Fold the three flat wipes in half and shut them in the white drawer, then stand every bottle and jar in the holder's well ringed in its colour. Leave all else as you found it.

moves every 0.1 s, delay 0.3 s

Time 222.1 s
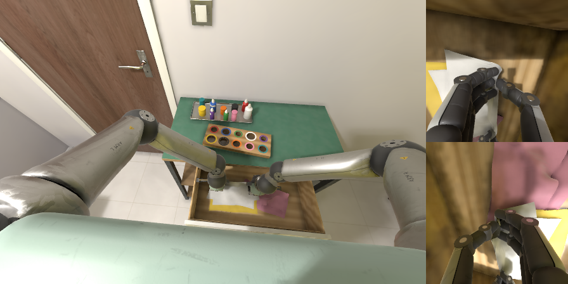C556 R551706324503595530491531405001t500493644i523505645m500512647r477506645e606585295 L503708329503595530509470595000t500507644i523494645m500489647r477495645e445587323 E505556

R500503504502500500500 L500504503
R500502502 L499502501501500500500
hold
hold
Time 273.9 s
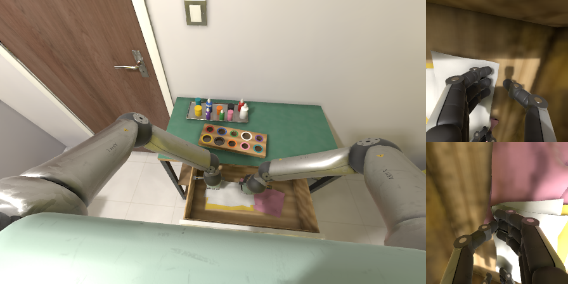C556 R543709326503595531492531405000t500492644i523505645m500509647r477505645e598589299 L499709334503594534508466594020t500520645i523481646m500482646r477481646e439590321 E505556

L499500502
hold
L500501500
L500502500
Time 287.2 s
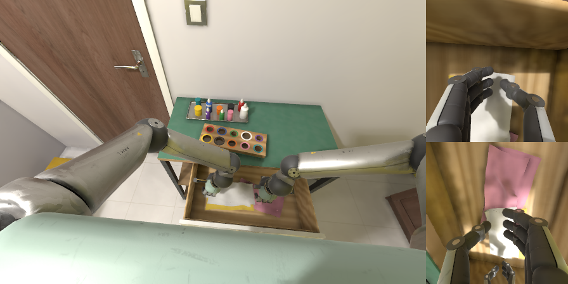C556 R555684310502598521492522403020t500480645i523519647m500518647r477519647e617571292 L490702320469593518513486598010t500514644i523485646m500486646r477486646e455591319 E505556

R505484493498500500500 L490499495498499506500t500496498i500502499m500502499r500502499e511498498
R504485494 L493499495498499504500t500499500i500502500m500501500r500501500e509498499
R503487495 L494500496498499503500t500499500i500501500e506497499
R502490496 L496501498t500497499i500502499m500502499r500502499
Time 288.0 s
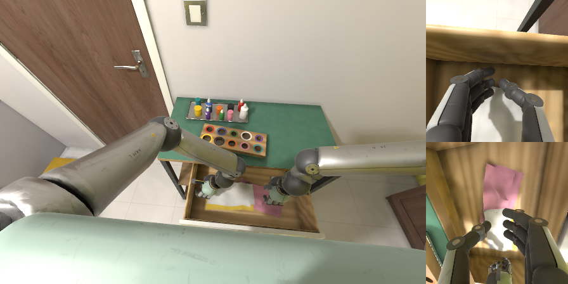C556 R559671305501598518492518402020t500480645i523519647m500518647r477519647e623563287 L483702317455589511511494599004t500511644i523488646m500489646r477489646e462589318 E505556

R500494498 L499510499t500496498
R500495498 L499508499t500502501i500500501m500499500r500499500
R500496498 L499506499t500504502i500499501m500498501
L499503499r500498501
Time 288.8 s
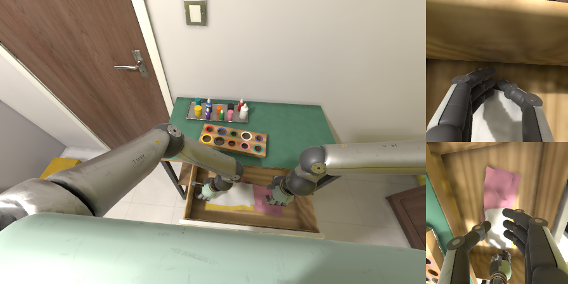C556 R560667303501598518492518402020t500480645i523519647m500518647r477519647e624561286 L483708316455589511512494599005t500512644i523489647m500489646r477489646e463593315 E505556

L499499500
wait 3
L499501499
L499502499
L499502499
L499502499
L498503499
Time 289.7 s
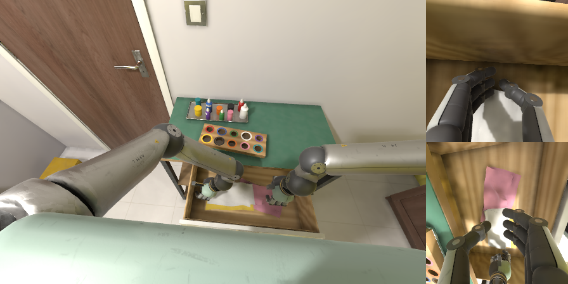C556 R560667303501598518492518402020t500480645i523519647m500518647r477519647e624561286 L483709316455589511511494599006t500513645i523489647m500489647r477489647e463594315 E505556

L498503499
L499503499
L499503498
L499503498
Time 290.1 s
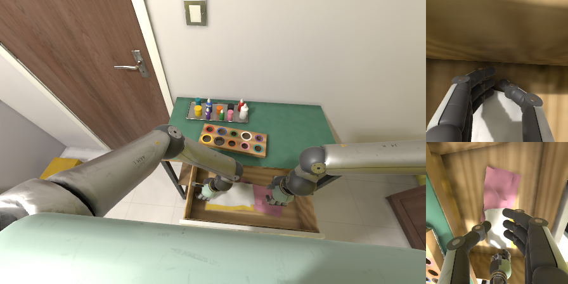C556 R560667303501598518492518402020t500480645i523519647m500518647r477519647e624561286 L483710316455589511511494599006t500513645i523489647m500489647r477489647e463594315 E505556

L499502499
hold
Lr500498501
hold
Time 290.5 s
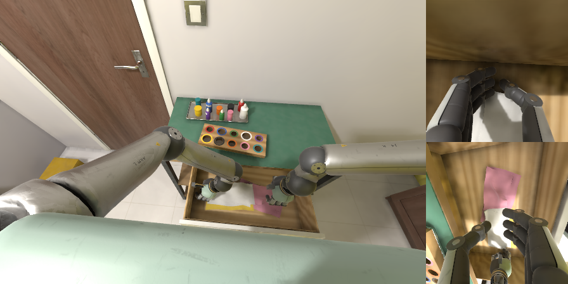C556 R560667303501598518492518402020t500480645i523519647m500518647r477519647e624561286 L482711316455589511512494599006t500513645i523489647m500489647r477490646e464595314 E505556

Lr500497501
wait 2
Lr500497502
L499500499
L499500498
L499501496
L498501495r500496502
L498501494
L498500493
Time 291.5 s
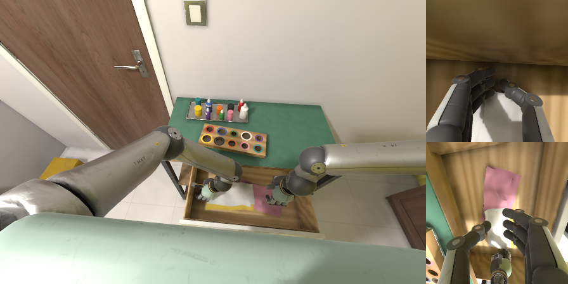C556 R560667303501598518492518402020t500480645i523519647m500518647r477519647e624561286 L482711316455589511512494599006t500513645i523489647m500489647r477490646e463595314 E505556

L499500493r500494503
L499501494r500494503
L499501495r500493502
L498501495
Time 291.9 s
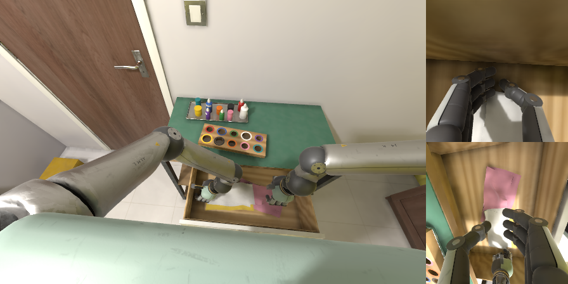C556 R560667303501598518492518402020t500480645i523519647m500518647r477519647e624561286 L482711314455589511512494599006t500513645i523489647m500489647r477490646e463595314 E505556

hold
Lr500492503
Lr500492503
hold
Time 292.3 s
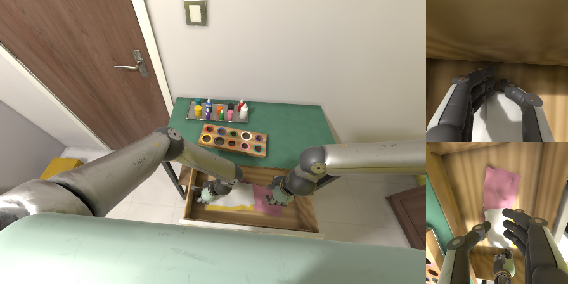C556 R560667303501598518492518402020t500480645i523519647m500518647r477519647e624561286 L482711312456589511511494599006t500513645i523489647m500489647r477490646e463596314 E505556

L499500499r500491503
L499497499
L499494499
L498491500
L499488500t500502500i500498500m500498500r500502499
L501486499500500498500r500505498
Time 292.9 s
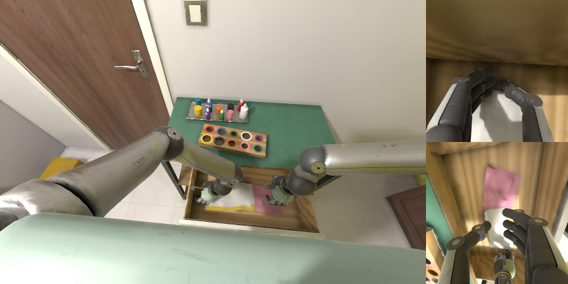C556 R560667303501598518492518402020t500480645i523519647m500518647r477519647e624561286 L482710312456589511512494599006t500513645i523489647m500489647r477484648e463595314 E505556

L503486499500500497500
L505484498499500495500t500502500i500497500m500498500r500501499
L508483497499500493500i500498500r500500499
L509481497499500491500t500503500i500497500m500497500r500498500
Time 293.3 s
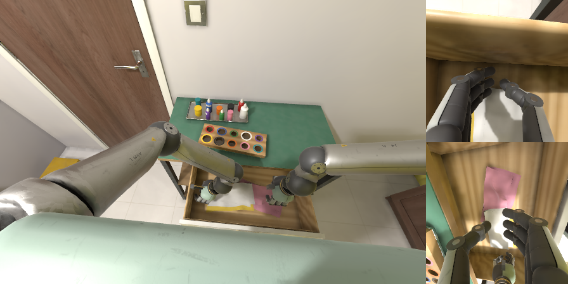C556 R560667303501598518492518402020t500480645i523519647m500518647r477519647e624561286 L483705312458590511512494599009t500514645i523487647m500487647r477486647e460591318 E505556

L510481498499499491500t500502500i500499500m500499500r500499500
L509480497498499491500t500504500i500497500m500497500r500497500
L509479497498500491500t500501500i500499500m500499500r500499500
L508478497498500491500t500504500i500496500m500496500r500496500e482483509
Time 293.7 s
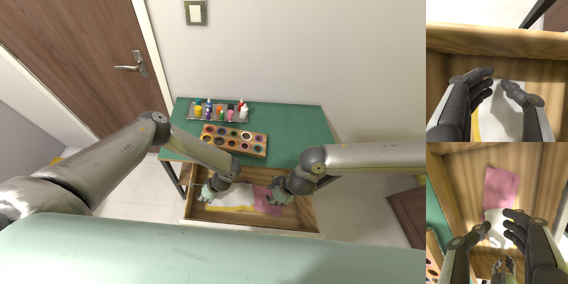C556 R560667303501598518492518402020t500480645i523519647m500518647r477519647e624561286 L487697311469594509510494599014t500517645i523485647m500485647r477485647e453586322 E505556

L507476496499500491500t500501500i500499500m500499500r500499500
L506473496499500490500t500504500i500496500m500496500r500496500
L506473496498500490500t500501500i500499500m500499500r500499500
L506473496498500491500t500504500i500496500m500496500r500496500
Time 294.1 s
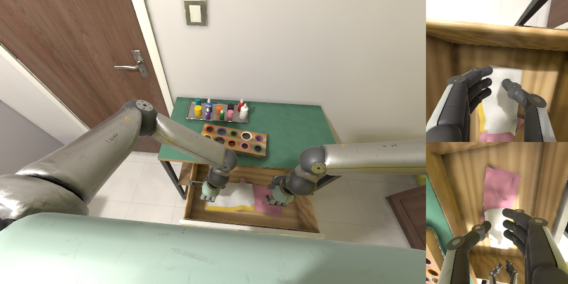C556 R560668303501598518492518402020t500480645i523519647m500518647r477519647e624561286 L491688310482598507510495599019t500519645i523482647m500482647r477482647e445579326 E505556

L506474496498500492500t500501500i500499500m500499500r500499500
L505479496499499493500t500504500i500496500m500496500r500496500
L503485497499500495500t500507500i500493500m500493500r500493500
L501491498499500497500t500507500
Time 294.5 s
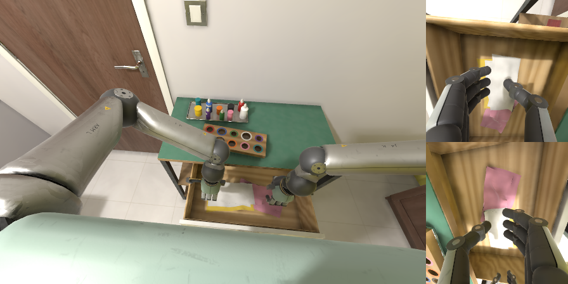C556 R560668303501598518492518402020t500480645i523519647m500518647r477519647e625561286 L494678309494600505509496599024t500522645i523480647m500480647r477480647e437574328 E505556

hold
hold
hold
hold
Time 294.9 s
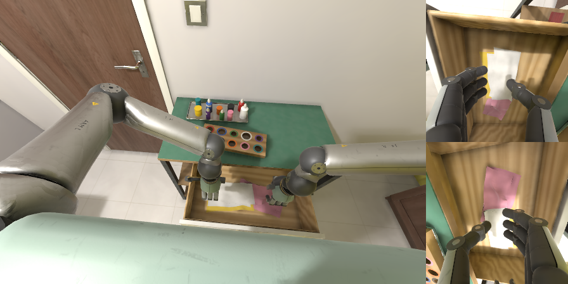C556 R561668303501598518492518402020t500480645i523519647m500518647r477519647e625561286 L496672308500600503508497600037t500528645i523473647m500473647r477473647e432571328 E505556

hold
B496500500
B484499500
B468497500
R499497495500500500500 B455496500
B449496499
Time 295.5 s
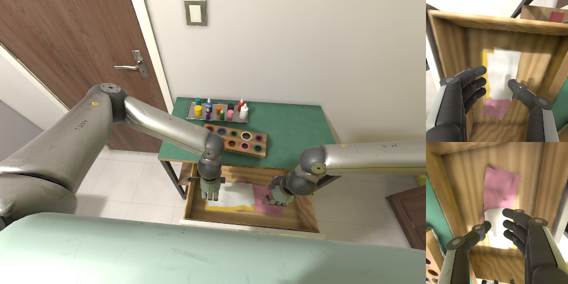C556 R560668303501598518492518402020t500480645i523519647m500518647r477519647e624561283 L496672308500600503508497600039t500529645i523473647m500473647r477473647e432571326 E505556

L499498498501500500500 B451496499
B460497499
L499502505 B473498500
hold
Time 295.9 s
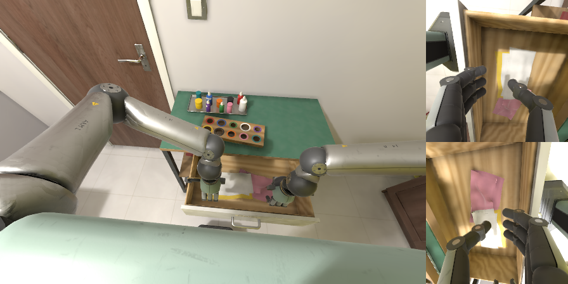C556 R560667303501598518492518402020t500480645i523519647m500518647r477519647e625561284 L496672308500600504509496600039t500529645i523473647m500473647r477473647e432571327 E505556

hold
hold
R499500500
hold
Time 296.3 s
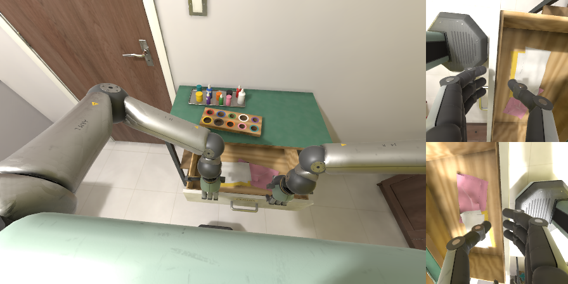C556 R560667305501598518492518402020t500480645i523519647m500518647r477519647e624561288 L496672310500600504508496600039t500529645i523473647m500473647r477473647e432571331 E505556

hold
hold
hold
hold
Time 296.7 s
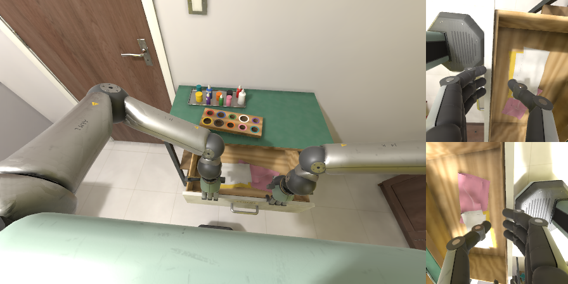C556 R560667303501598517492517402020t500480645i523519647m500518647r477519647e624561286 L496672308500600503508497600039t500529645i523473647m500473647r477473647e432571328 E505556

hold
R500499492m500499500 L496492502t500501500i500499500m500499500r500499500
R501500485499500500500t500502500i500498500m500498500r500498500 L493484505
R503501481t500502499m500498499 L491479508t500502500i500498500m500498500r500498500e490477504
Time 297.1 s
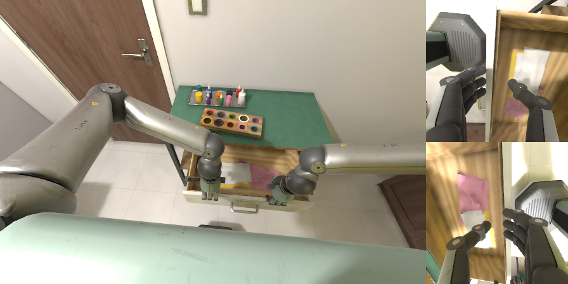C556 R560668303501599517492517402020t500480645i523519647m500518647r477519647e624561286 L496672308500600503508497600039t500529645i523473647m500473647r477473647e432571328 E505556

R503501479499500500500t500506498i500497499m500497499r500497499 L490477510499500500500t500501500i500499500m500499500r500499500e493469504
R503501478499500500500t500502500i500497500m500498500r500497500 L490475512t500502500i500498500m500498500r500498500e488470503
R502502478499500500500t500501500i500499500m500499500r500499500 L489474512499500500500t500501500i500499500m500499500r500499500
R502502478499500500500t500503499i500498499m500498499r500498499e506508487 L488474513t500502500i500498500m500498500r500498500
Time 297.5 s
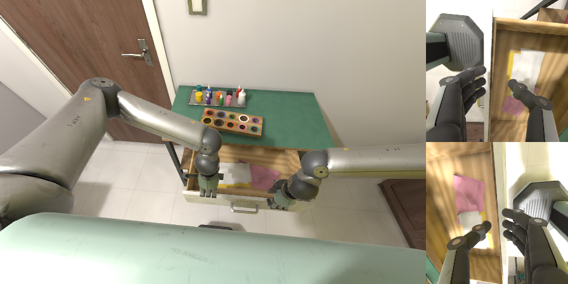C556 R562668297501599516492516402017t500481645i523517647m500517646r477517647e627562283 L493665311500600503508497600041t500530645i523471647m500471647r477471647e428562330 E505556

R501503480499500500500t500501501i500498500m500498500r500498500 L489475513i500499500m500499500r500499500
R500505483499500500500t500500501i500499500m500500501r500499500 L489477513499500500500t500502500i500498500m500498500r500498500e487478497
R500507485499500500500t500502500i500499500m500499500r500499500e502508493 L489478513i500499500m500499500r500499500e489472498
R500509485t500501500i500499500m500499500r500499500e502510491 L489478514t500502500i500498500m500498500r500498500e489474497
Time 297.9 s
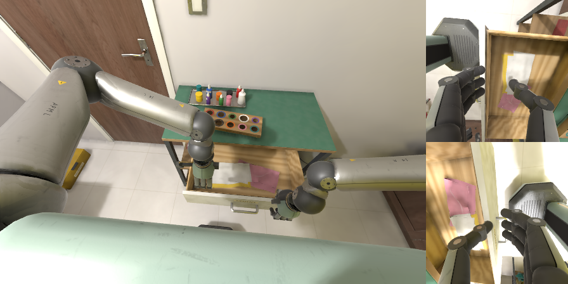C556 R563669288501599514492515401013t500484644i523515646m500515646r477515646e629565278 L488654317500600502508498600044t500531645i523470647m500470647r477470647e421552329 E505556

R499512486499500500500i500500501r500500501e502511492 L489479514m500499500r500499500
R499514487t500504499i500498500m500498500r500498500e501511493 L489480515499500500500t500503500i500498500m500498500r500498500
R499515489t500502500i500498500r500498500 L489480516t500501500m500499500r500499500
R499516492t500499500i500499500m500501500r500499500e501512491 L489481514t500502500i500498500m500498500r500498500e492481495
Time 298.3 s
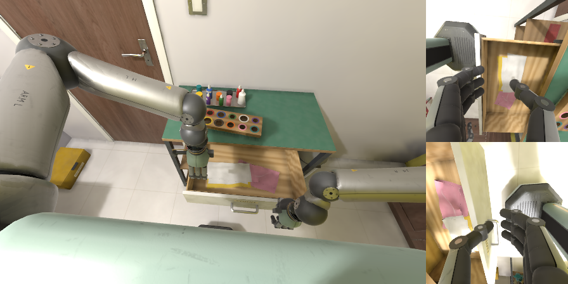C556 R563673282501599513492513401011t500485644i523514646m500514646r477514646e630568275 L484646323500600501508499600046t500533645i523469647m500469647r477469647e417543328 E505556

R500518494t500502499i500498499m500499499r500498499e501514489 L490482514t500502500m500498500r500498500e495476495
R500520496t500500501i500499500m500499500r500499500e500513491 L491482514e494480494
R499522498t500499500i500500501m500501500r500500501 L490482513
R499525499501500500500t500501500i500499500m500499500r500499500 L489482514
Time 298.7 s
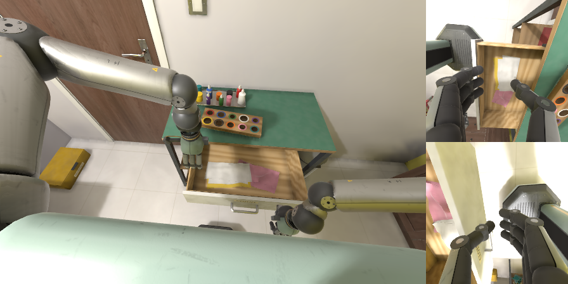C556 R563680278501599512492512401008t500487644i523513647m500513646r477513646e631573272 L480637329500600500508500600049t500534645i523467647m500467647r477467647e412536326 E505556

R499527500502500500500t500506498i500496499m500497499r500496499 L490483514
R500527499502500500500i500496498 L491484513
R500526499502500500500t500506498 L492486511500501500500
R499522499t500499502i500500501m500500501r500500501e495513497 L493488509
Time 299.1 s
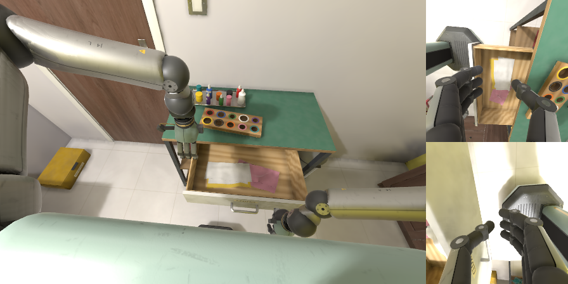C556 R563691277501599513492513401008t500487644i523512647m500513646r477512647e630581269 L475629337500600500508500600052t500536645i523466647m500466647r477466647e407528322 E505556

R499516499501500500500t500497501i500502501m500502501r500501500e499511492 L495490507
R500508499t500501500i500499500m500500501r500499500
R500502499t500498501i500500501r500500501 L499498500
Rt500501500i500499500r500499500
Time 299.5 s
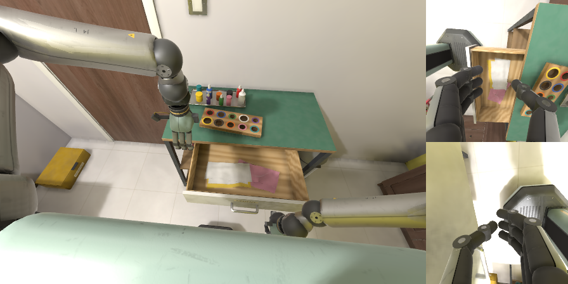C556 R563702277502599515492515401001t500491644i523509646m500510646r477509646e628586267 L472623342501600500508500600052t500536645i523466647m500466647r477466647e405526321 E505556

Rt500504499i500498499m500498499r500498499
Rt500499501i500501500m500499500r500501500
R500499501501500500500i500501500r500501500
R500499503i500501501
R500500505501500500500
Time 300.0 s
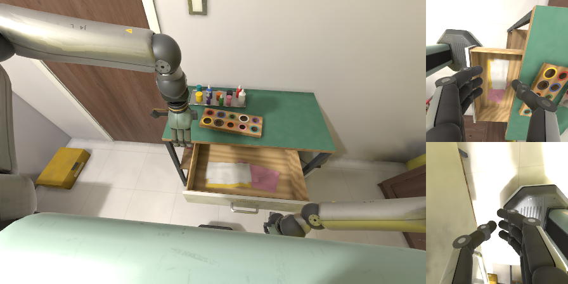C556 R563704277502599515492515402000t500492644i523508646m500510646r477508646e628587267 L472622343500600500508500600052t500536645i523466647m500466647r477466647e405525321 E505556

R500500506
R500500507502500500500
R500500508
R501500509502500500500
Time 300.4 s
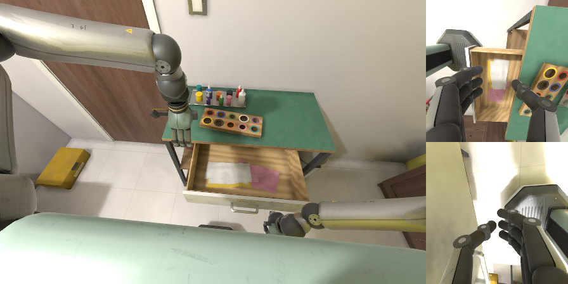C556 R563704279501599516491517402002t500490645i523510647m500509646r477509646e628587267 L472622343500600500508500600052t500536645i523466647m500466647r477466647e405525321 E505556

R500500510502500500500
R501500509502500499500
R500500510
R500500511502500500500
